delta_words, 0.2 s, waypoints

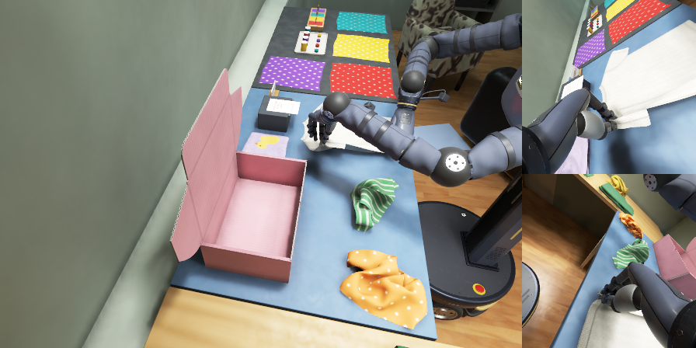R 462 757 807, -1 100 -3, -29 -3 -96, 0, tips 14 39 125, 21 52 126, 2 48 124, -13 47 122, -28 49 110. L 205 713 820, 0 100 -4, 9 -4 -100, 0, tips 15 -38 125, 22 -51 126, 9 -51 127, -12 -47 122, -28 -49 110. Base. Camera 1588, 0 73 68, 100 1 0

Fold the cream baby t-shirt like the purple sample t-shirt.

R right 1 up 2 away 4 tipnear 1t506541477i497475488m503491495r500501500l500500500 L right 2 up 8 away 15 tipnear 1 cw 1 open 1t505459478i496524488m496513493r500499500l500500500 B500500500
